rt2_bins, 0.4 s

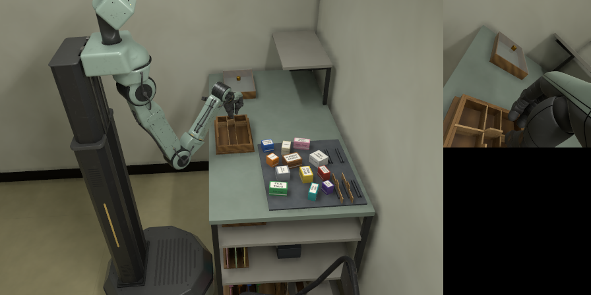R 452 355 99, 12 11 -99, 37 92 14, 16, tips 20 39 149, 30 74 150, 8 74 150, -14 49 78. Base. Camera 359 -1313 1178, 1 79 -61, 100 -5 -5

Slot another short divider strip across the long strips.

0 149 114 133 125 116 33 219 128 128 128 128 128 128 128 128 128 128 128 128 128 128 128
